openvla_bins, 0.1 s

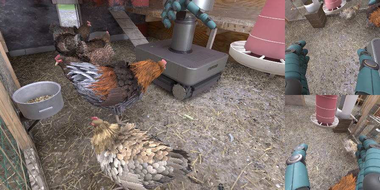R 218 -327 676, 28 85 -45, -88 5 -46, 202, tips 0 -119 232, 37 116 235, 0 116 235, -37 116 235. L 759 -392 790, -43 87 -24, -73 -19 65, 202, tips 0 120 232, 37 -117 234, 0 -117 234, -37 -117 234. Camera 675, 4 -83 -55

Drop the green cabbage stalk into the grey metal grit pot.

128 129 129 128 128 128 255 128 128 128 128 128 128 128 128 128 128 128 128 128 129 129 128 128 128 255 128 128 128 128 128 128 128 128 128 128 128 128
